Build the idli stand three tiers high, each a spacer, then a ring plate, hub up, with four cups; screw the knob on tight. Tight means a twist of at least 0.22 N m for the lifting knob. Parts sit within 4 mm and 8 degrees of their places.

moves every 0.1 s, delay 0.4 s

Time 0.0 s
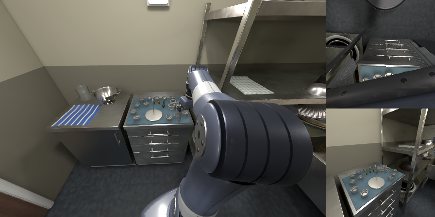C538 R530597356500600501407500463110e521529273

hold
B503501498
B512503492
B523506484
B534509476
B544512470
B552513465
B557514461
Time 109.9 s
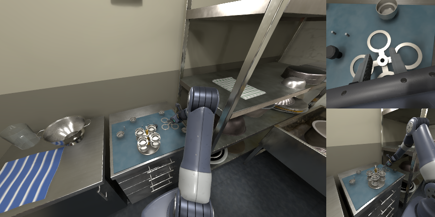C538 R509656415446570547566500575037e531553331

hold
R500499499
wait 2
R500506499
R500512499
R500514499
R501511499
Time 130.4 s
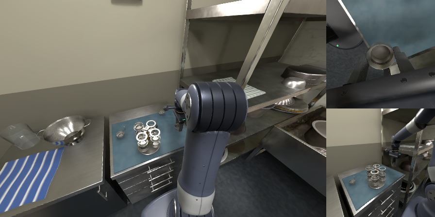C538 R517626367500600500479500598052e520531290

R455488489
R458492492500500500500
R469499497
R481504500
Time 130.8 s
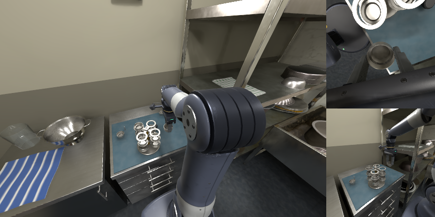C538 R499618359500600500479500598052e518530282

R492503501
R498501500
hold
hold
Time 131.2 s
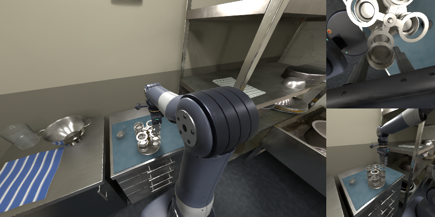C538 R485617356501600500479500598052e516530283

hold
hold
hold
R501500501
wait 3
R501505500
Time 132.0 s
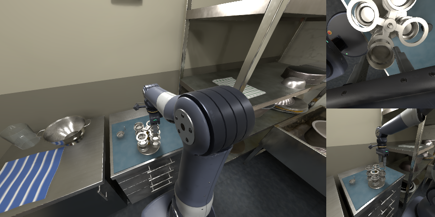C538 R484617357500600500479500598052e516530284

R501510500
R501514499
R500515499
R500511500
R501506500500500500511
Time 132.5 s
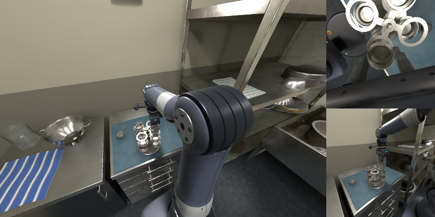C538 R484619357500600500479500598052e515530284

hold
hold
hold
R500500500
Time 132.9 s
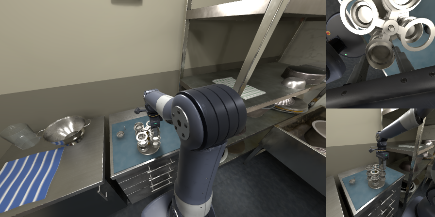C538 R484624357500600500479500598053e515531286

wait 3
R499490499
R494480499
R477479498500500501500
R459484498499500502500
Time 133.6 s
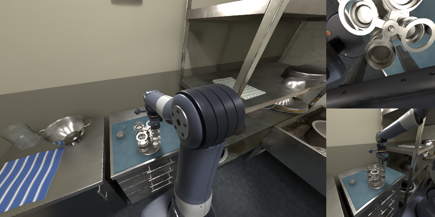C538 R484624357500600500479500598063e514531286

R448491501499500503500
R446499506499500503503
R446506510499500504500
R447511514499500504500
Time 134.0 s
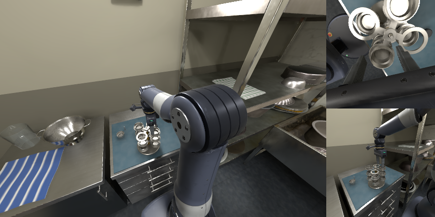C537 R474616356499600500479500598063e513531286

R450516517500500504500
R453521519500500504500
R456526522499500505500
R460530525499500505500
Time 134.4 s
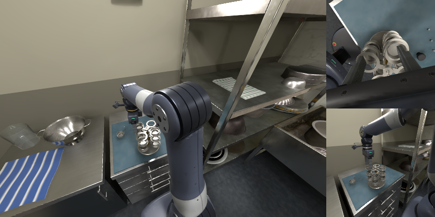C538 R451618360494600498479501598066e502535297

R465534526500500504500
R469538525500500504500
R476542521500500504500
R483543518500500503500
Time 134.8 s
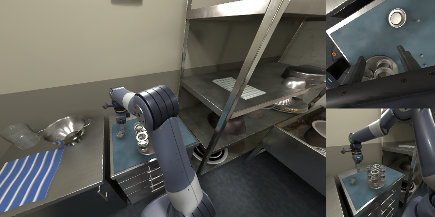C538 R431629369489599497479501598066e489544310

R491535512500500502500
R497524505
R500512501
R501504500501500501500
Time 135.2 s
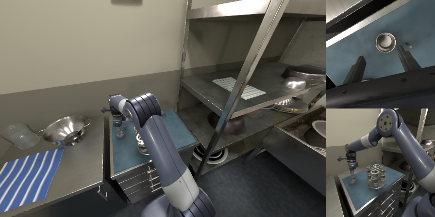C538 R420647379485599496479501598066e479557321

hold
hold
hold
hold
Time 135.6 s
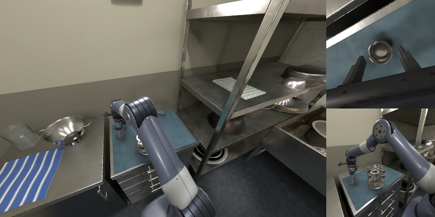C538 R418654380483599496479500598066e477561323

R502498499
hold
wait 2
R501506499
R501513498
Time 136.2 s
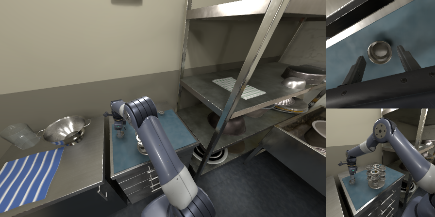C538 R418653380483599496479500598066e478560323

R501514498
R501511498
R501506499
hold
hold
